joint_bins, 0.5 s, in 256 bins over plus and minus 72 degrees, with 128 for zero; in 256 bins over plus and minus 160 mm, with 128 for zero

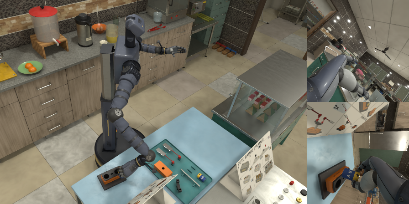R joints -54 71 28 69 51 -101 78, 51 -722 919, -59 40 -70, -53 -85 -4, 15, tips 15 25 124, 15 66 125, 6 43 66, -9 41 59, -20 37 55. L joints -32 53 17 120 23 19 109, 463 313 1170, 50 -86 8, -80 -50 -33, 96, tips 15 12 123, 21 -106 124, 4 -106 125, -13 -107 122, -28 -104 102. Torso joints 796. Base. Camera 115 -1612 2308, 7 74 -67, 100 -1 9

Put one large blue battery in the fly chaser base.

133 127 102 118 126 132 118 0 128 128 128 128 128 128 128 128 128 128 128 128 128 128 128 128 128 128 128 128 128 128 255 128 128 128 128 128 128 128 128 128 128 128 128 128 128 128 129 128 128 128
